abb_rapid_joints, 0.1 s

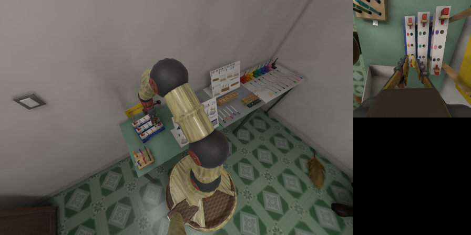R joints -1 13 36 93 -1 38 -92, 570 3 179, 0 -1 -100, 100 6 0, 20. Torso joints 249. Camera 37 150 969, 46 -33 -82, -58 -82 0
MoveAbsJ [-0.5,12.6,35.7,93.1,-1.1,38.3,-92.0], vmax, fine, tool0;
g_MoveTo 20.2;
Set_torso [248.7];

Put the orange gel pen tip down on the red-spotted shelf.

MoveAbsJ [-0.6,10.7,34.4,93.6,-1.1,40.9,-92.1], vmax, fine, tool0;
